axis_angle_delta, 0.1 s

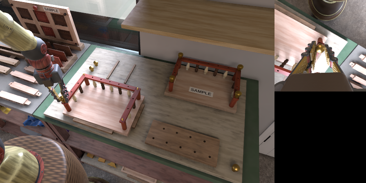R 393 -7 947, 0 0 -100, -28 96 0, 24. Camera -93 -439 1623, 62 11 -77, 11 -99 -5

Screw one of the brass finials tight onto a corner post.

position: 0.0 0.0 0.2; rotation: -0.01 0.01 -1.00 6.0; gripper: 3.4
